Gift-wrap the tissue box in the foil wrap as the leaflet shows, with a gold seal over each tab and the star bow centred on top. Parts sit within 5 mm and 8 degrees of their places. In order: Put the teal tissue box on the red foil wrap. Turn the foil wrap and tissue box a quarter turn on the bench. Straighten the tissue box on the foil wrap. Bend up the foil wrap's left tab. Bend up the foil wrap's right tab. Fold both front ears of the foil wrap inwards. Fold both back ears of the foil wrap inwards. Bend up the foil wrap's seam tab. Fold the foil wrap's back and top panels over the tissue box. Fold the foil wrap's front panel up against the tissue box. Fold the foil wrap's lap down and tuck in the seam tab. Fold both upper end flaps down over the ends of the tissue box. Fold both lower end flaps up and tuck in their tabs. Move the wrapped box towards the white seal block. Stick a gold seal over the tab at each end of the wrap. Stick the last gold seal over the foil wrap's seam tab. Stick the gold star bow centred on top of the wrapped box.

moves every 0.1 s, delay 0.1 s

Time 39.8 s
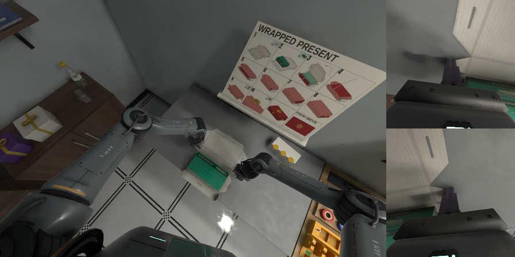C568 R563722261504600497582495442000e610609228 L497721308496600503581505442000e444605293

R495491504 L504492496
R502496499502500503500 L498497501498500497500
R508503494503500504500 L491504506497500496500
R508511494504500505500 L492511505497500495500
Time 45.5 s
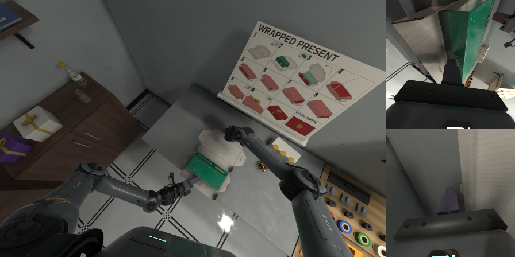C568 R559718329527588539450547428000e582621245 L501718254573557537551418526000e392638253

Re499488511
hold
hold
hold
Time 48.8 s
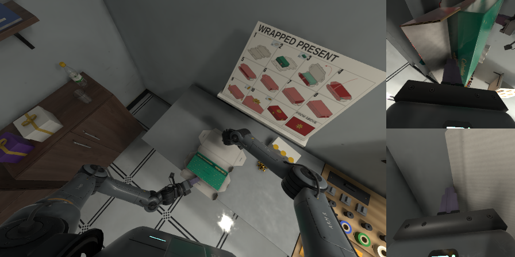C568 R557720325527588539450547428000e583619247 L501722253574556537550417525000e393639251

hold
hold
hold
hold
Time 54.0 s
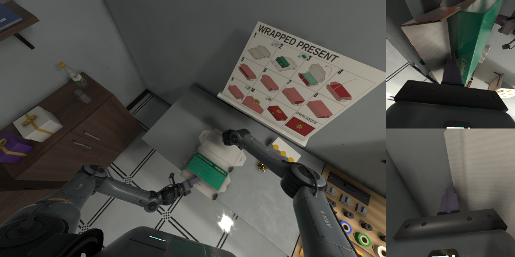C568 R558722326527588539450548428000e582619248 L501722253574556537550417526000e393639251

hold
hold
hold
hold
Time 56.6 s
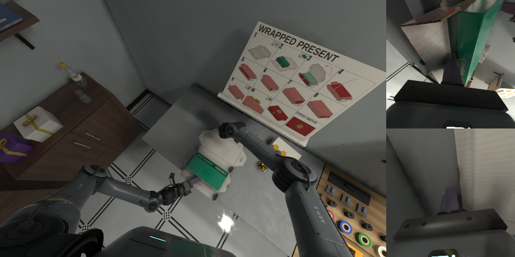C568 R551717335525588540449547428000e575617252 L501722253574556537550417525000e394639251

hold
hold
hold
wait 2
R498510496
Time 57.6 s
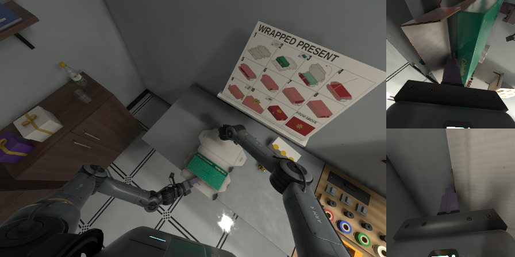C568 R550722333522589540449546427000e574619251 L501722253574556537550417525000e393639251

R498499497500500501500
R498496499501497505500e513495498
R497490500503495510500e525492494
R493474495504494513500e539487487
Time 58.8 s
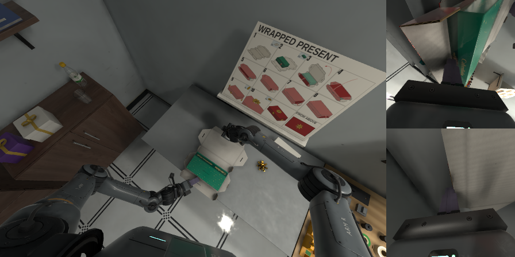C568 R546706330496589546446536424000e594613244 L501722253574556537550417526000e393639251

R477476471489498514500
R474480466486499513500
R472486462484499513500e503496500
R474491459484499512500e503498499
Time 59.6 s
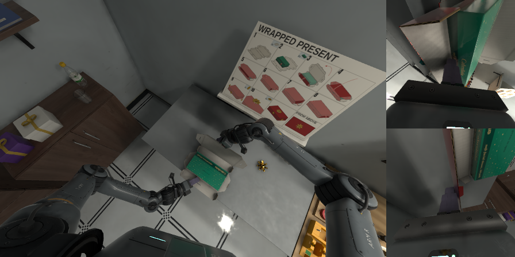C568 R529689303463592512443487419000e601608240 L501722253574556538550417526000e393639251

R482505473490499502540
R485509477489498500540
R489514481487497499540
R494523489485497499536
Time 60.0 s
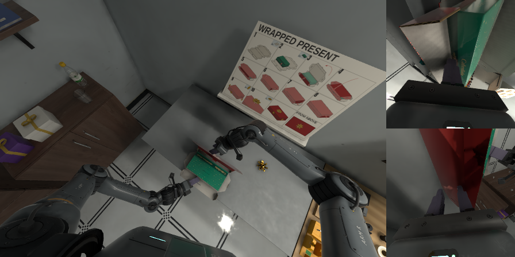C568 R521691291460592496445472421041e597611242 L501722253574556538550417526000e393639251

R499533493484496499539
R501537497484495499500e456499530
R501537498485495498500e448493533
R500527497489495495500e451493527
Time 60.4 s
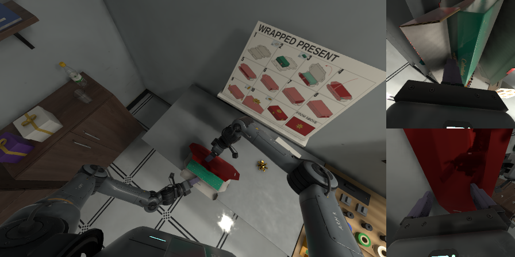C568 R519704287462588471449454427094e582613252 L501722253574556538550417526000e393639251

R498517491493495493500e464496517
R496507488500497492500e495496504
R492500484507499492500e521498494
R491497483512500491500
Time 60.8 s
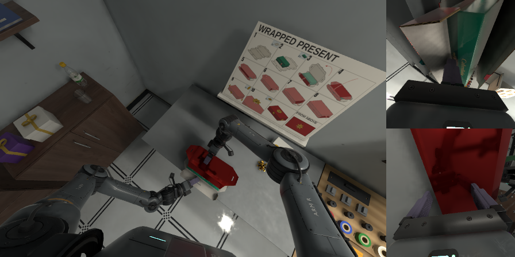C568 R517712284471587459450450429094e568610260 L501722253574556537550417526000e394639251

R489498484515500490500
R488500484515500490500
R488502483515500490500
R491503488514500491500
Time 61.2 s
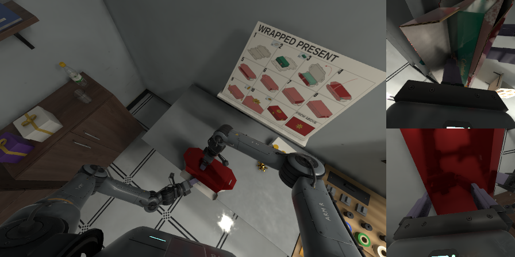C568 R513711277485596478445474421094e577611256 L501722253574556537550417526000e393639251

R496502495512500492500
R497502497506500496500
hold
hold
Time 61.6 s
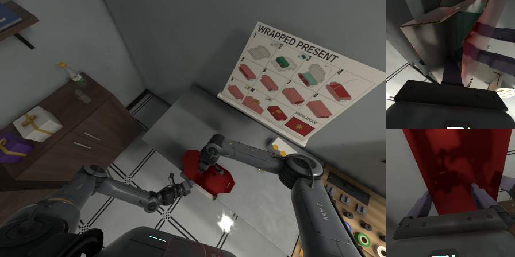C568 R511711275496600495443494418094e577612255 L501722253574556538550417525000e393639251

hold
hold
R498500497506500495500 L495500494
R498498497512500492495 L491496487499500502500
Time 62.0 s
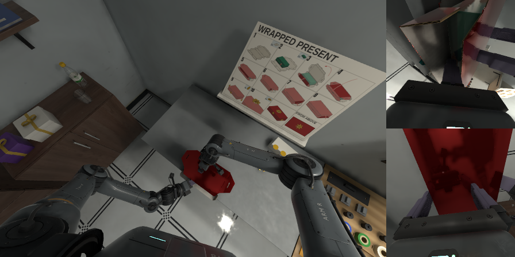C568 R511711275496600495443493418094e577612255 L501722253574556538550417525000e393639251

R498499497509500494500 L491496488
L497498496
hold
hold
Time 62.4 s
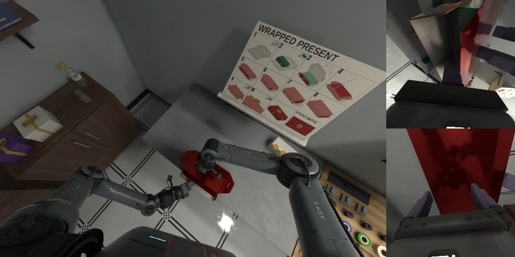C568 R511710274503600506443507418093e575612256 L498721250573557537551418526000e391638250

hold
R502503501 L498500498
R502504502 L489499493
R503504503499500500500 L480499486
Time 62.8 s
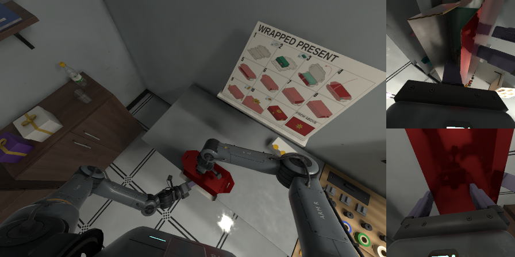C568 R510710274503600506443506418089e575612256 L498720250573557537551418526000e391638250

R503505503497500501500 L475500484
R503505502495500503500 L478502484
R502504501492500506500 L486511491e499501495
R501502500489500507500 L496521497
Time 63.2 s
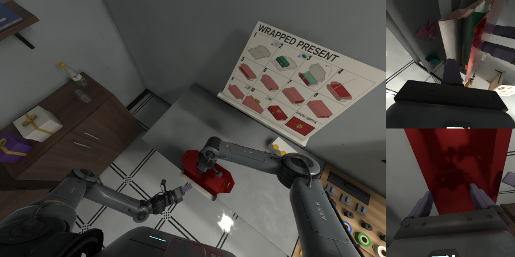C568 R511710274500600501443500418089e576612256 L489720243573558537551418526000e385636246

R499504498491500506500 L502520501
R498507496494500504500 L502513503
L504506507
L505502509
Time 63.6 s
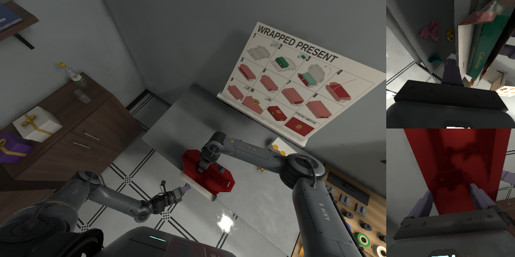C568 R511709275494599491443489418089e578611256 L489728243573557537551418526000e388639245

L503500505
hold
hold
hold
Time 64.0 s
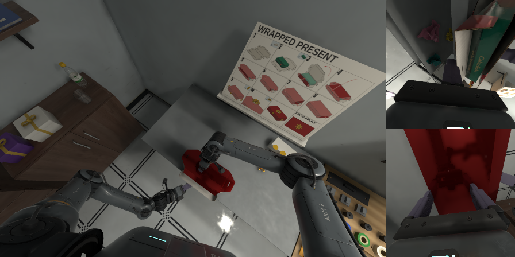C568 R511709275494599492443490418089e578611256 L490729246573557537551418526000e389639246

L499494500
L499487500
L499485500500500499500
L500487501501500498500
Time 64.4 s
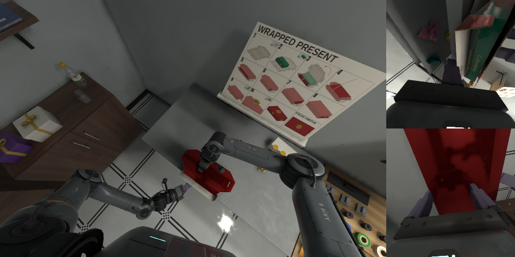C568 R511709275494599492443490418089e578611256 L490726246573557537551418526000e388638247

L502488504502500497500
L504489506502500496500
L506492509502500496500
L507495511502500496500
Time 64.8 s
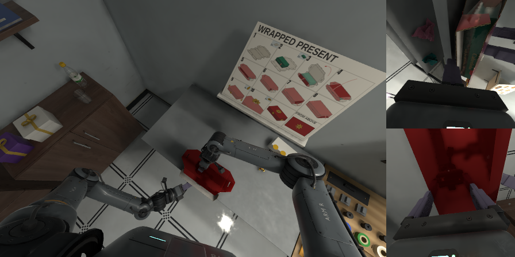C568 R511709275494599492443490418089e578611256 L491720247575554538548416524000e386637248

L508498513502500496500
L510499514502500496500e509503506
L513499518502500497500
R501509497497500502500 L512499516
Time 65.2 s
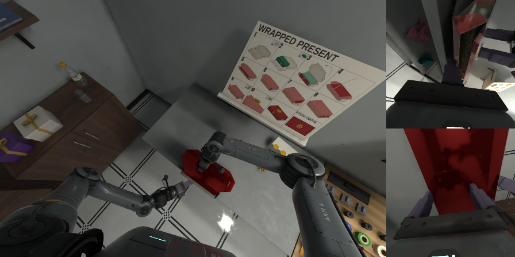C568 R511709275494599492443490418089e578611256 L494719251578549539543413522000e388637249

R501509497500500500500 L508499509
R501510497503500497500
R501510497505500496500
R501510497505500496500
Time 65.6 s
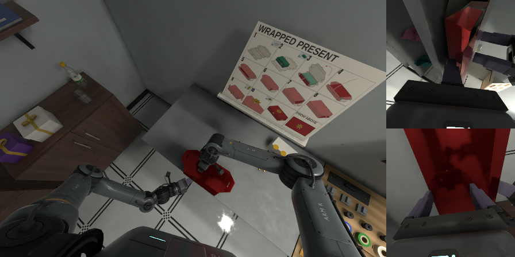C568 R511710275497600496443495418089e577612256 L497719255578548540543412522000e390637251

hold
R502508498
hold
L502499501
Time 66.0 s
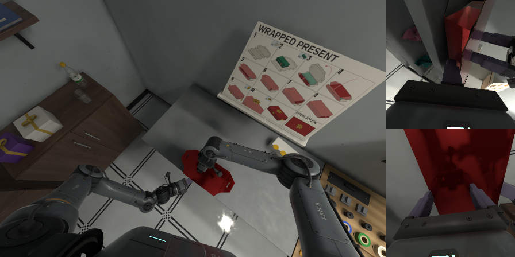C568 R510711275500600501443501418088e576612256 L496719255578548540543412522000e390638250

hold
R502506498496500502500
R503505499493500505500e504498500
R503505500491500506500
R504505500491500505500
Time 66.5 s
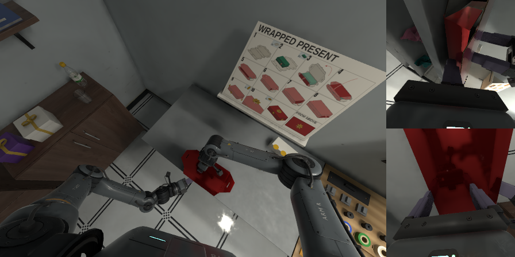C568 R510710275497600497443496418088e577611256 L497719255578548540542412522000e390638251

R504506501494500504500
R505508502496500502500
L503500502
L504500503
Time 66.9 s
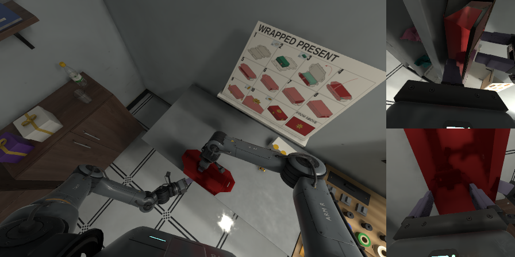C568 R511709276493599491443489418087e578610256 L497719255578548540542412522000e390637251

R503509499 L504500504
L504500503
L503501502
hold
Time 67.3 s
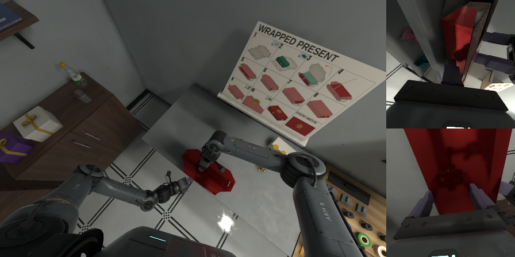C568 R511709276494599491443489418088e578610256 L498719257579547540542412521000e390637251

L501501500500500500500
hold
hold
R502510498500500499500
R503511499504500497500
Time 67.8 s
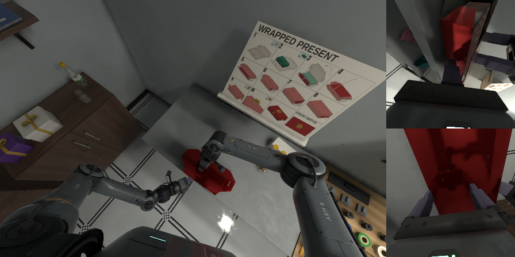C568 R511709276494599491443489418088e578610256 L498719257579547540542412521000e390638251

R503511499505500496500
R503511499504500497500
R502509498502500499500
R502509498500500499500
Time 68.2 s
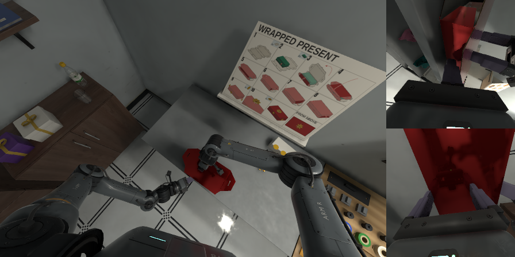C568 R512710277500600501443501418089e577611257 L498719257579547540542412521000e391638251

hold
hold
L497501494
L491501486499500501500
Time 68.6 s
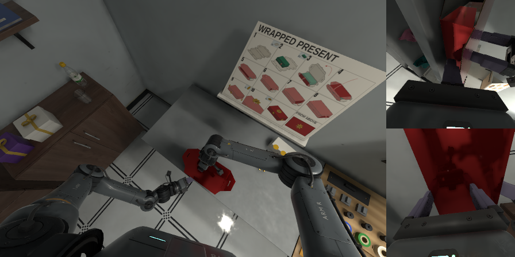C568 R512710277500600501443501418089e576611257 L498719257579547540542412521000e390638251

L486499479498500503500
R503509499 L485495478498500505500
L490484485497500507500
L496474494496500508500e487486512
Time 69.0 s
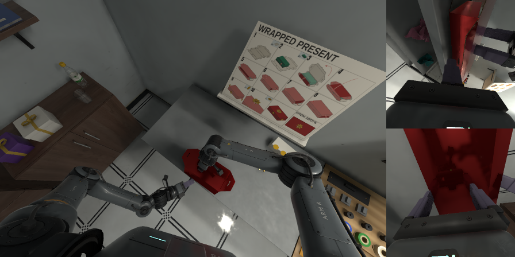C568 R512710276500600501443500418089e576611257 L493718250577551539546414523000e386637249

L503474504496500508500
L507480510496500507500
L508490512497500505500
L508497511498500503500
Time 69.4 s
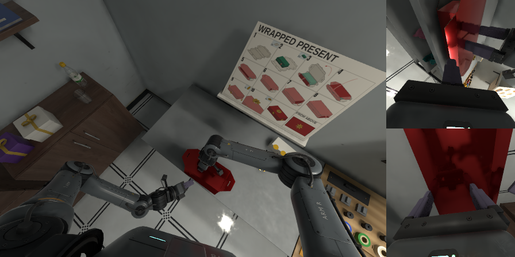C568 R512710276500600501443500418089e576611256 L493708250570562536555422528000e382631254

L506500506
hold
hold
hold
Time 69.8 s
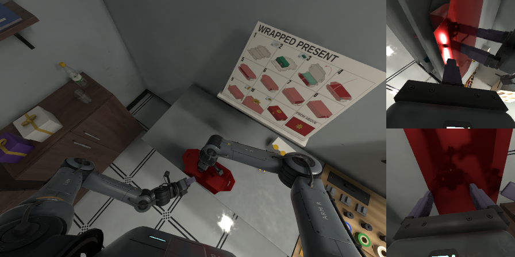C568 R512710276500600501443500418089e576611256 L495707254568565535557424529000e384631256

hold
hold
L499501499
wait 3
L501507501
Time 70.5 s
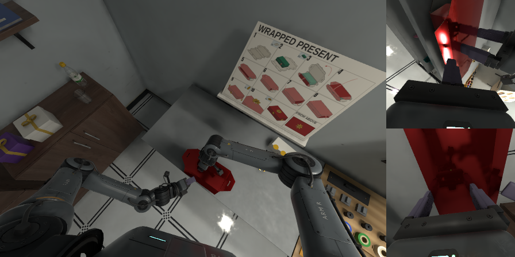C568 R512710276500600501443500418089e576611256 L495707253568564535557424529000e384631256

L502513502
L502513502501500498500
L502511502502500496500
L501512502502500495500
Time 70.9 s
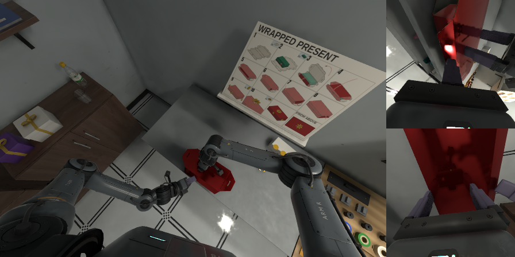C568 R512710276500600501443500418089e576611256 L496711255570562536555422528000e385632255

L501514500503500495500
R502509498499500500500 L500515499502500496500
R501509497497500502500 L500514499501500497500
R501509496496500502500 L501508501501500498500
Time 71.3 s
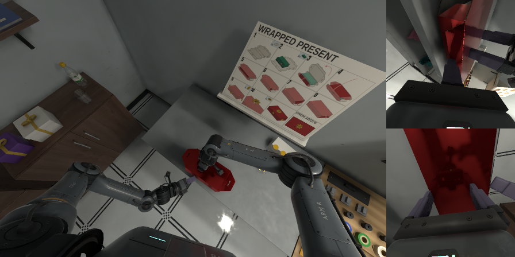C568 R512710277500600500443500418089e576611256 L496716255574555538549417525000e387635253

R500509495496500502500 L501502502
R500509495496500502500 L501499502
L502498503
L503498504
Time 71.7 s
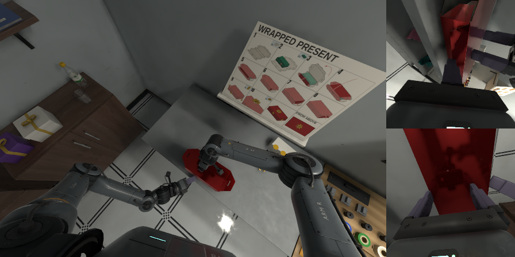C568 R512710276499600499443499418089e577611256 L496717255575554538549416525000e388636252

L503498505
L503499505
L503499504
L502499503
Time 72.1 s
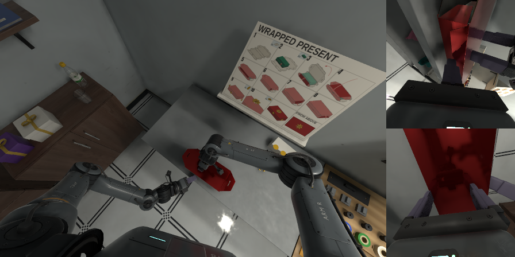C568 R512710277499600499443499418089e576611256 L497717256575555538549416525000e388636253

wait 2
R501509496497500502500 L502501503
R501509496498500501500 L503502504
R501509497499500500500 L503502505
L502502503
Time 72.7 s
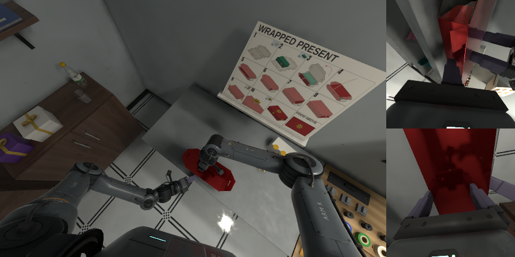C568 R512710277499600500443500418089e577611256 L498718257575554538548416525000e389636253

R502509497499500500500 L496501495e500500500
R502509498 L490500487
L491499487
hold
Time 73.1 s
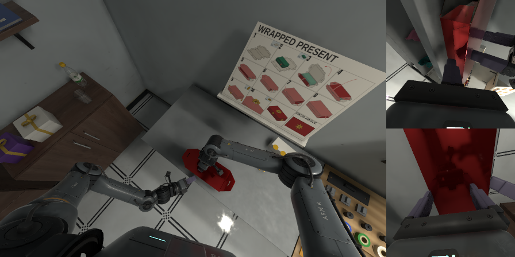C568 R512710276500600501443500418089e576611256 L496718255575554538548416525000e388636252

hold
hold
R508499494502493500461 L491496504500505502540
R515489490506486501500 L480491509500511504540
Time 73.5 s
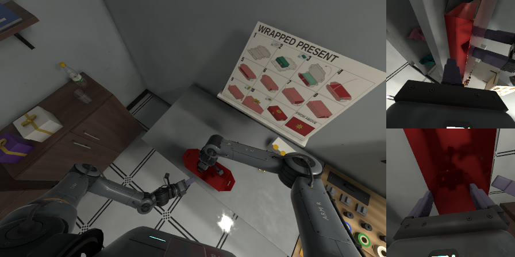C568 R512710277500600501443500418089e576611256 L495718253575554538548416525000e388636252

R522481488510479502500 L470486515500516505540
R527479484513474503500 L464483519500519506540
R528487479513472503500e551480473 L464484521500521506540
R528496476513472502500e550483465 L468486522500522506538
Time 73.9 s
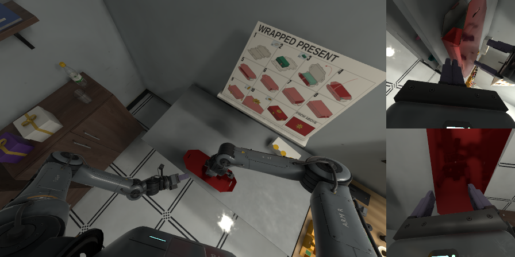C568 R521703271495599514469512406074e592605250 L483712259577560522559420513012e375620262

R528500477513473502500e548484458 L478490524500522507500
R527500476512474503500e544483453 L487494527500522507500
R527499477513474503500e539483450 L498499531500523507500
R527499477513474503500e534486445 L505503536501524508500
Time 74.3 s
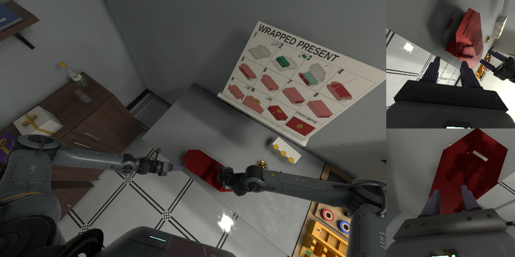C568 R533702260483594528508530405050e613598233 L473707270574567497567426491050e370604271

R527500477514473503500e530491436 L512505540501525508500e544488542
R527501477515472503500e523494432 L515506541500526508500
R525508478515471502500e514497440 L514505536500522507500
R523517481514471502500e506500460 L511503527500515506500
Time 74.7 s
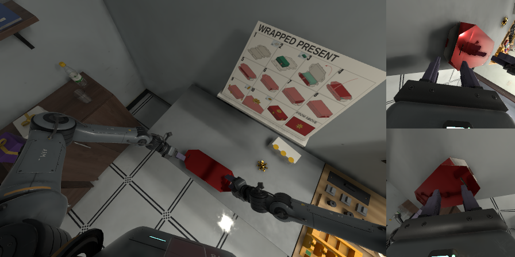C568 R544701250466587536542549423050e626593207 L476708286560575472567434465050e388598288

R516519485512476502500 L504502514500509504500
R511515490509483502500 L501501505
R505509494505490501500
R502504497 L500501500
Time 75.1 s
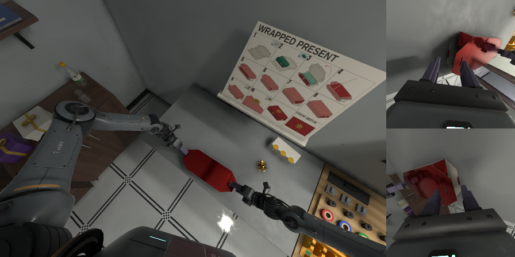C568 R552708243450579536563562452050e627593196 L479709294551578464564438455050e400596294

hold
R500500501500500500500
hold
R499506502500499500500 L504506496500499500500
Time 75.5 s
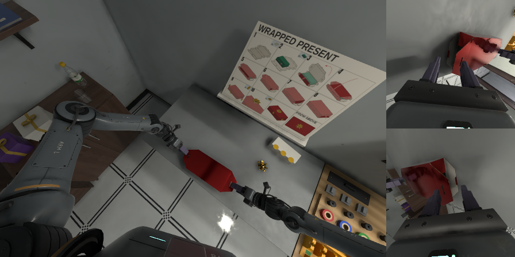C568 R553709243449578536564562455050e627593196 L479709294551578464564438455050e400596294

R497514504 L509514490500498500500
R496517505500499500500 L510517490
R495515504 L507515493
R494511504 L506511496
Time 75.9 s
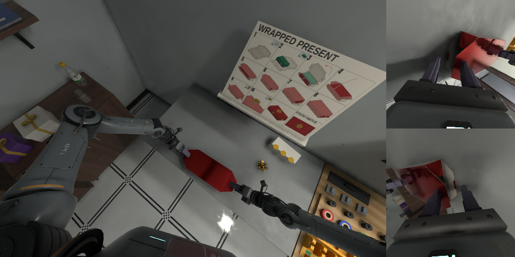C568 R551715244448578535565562456050e626597199 L483715291551578465565438456050e402601293

R492507505 L507507495
R490504507 L509504494
R489501507 L509502493
R490497507503500505500 L510498493497500495500
